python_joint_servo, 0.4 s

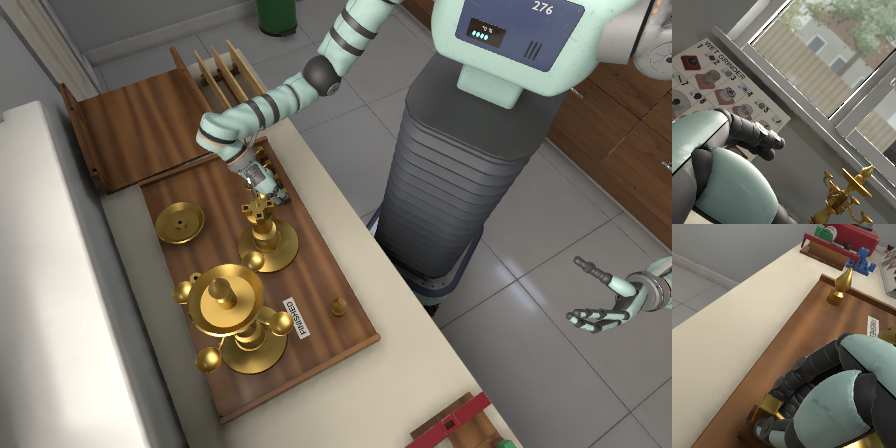R joints 25 21 17 73 108 -133 -8, 426 -298 49, -36 21 -91, 50 86 0, 6, tips 13 29 104, 18 49 105, 4 45 105. L joints -2 74 -25 106 20 42 108, 415 291 250, 17 -98 9, -98 -18 -9, 81, tips 13 10 103, 18 -89 104, 3 -89 105. Torso joints 285. Camera 807 71 829, -43 -24 -87, -53 85 2
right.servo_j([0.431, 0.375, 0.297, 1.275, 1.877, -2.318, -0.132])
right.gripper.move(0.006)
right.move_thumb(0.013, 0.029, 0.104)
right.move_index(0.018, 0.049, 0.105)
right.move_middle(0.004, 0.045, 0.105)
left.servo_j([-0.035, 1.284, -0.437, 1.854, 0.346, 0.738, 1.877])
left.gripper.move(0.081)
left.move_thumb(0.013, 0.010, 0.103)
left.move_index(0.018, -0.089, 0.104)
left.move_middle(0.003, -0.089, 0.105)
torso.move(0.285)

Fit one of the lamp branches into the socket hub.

right.servo_j([0.410, 0.423, 0.264, 1.386, 1.963, -2.321, 0.007])
right.gripper.move(0.000)
right.move_thumb(0.014, 0.043, 0.100)
right.move_index(0.017, 0.039, 0.101)
right.move_middle(0.004, 0.040, 0.102)
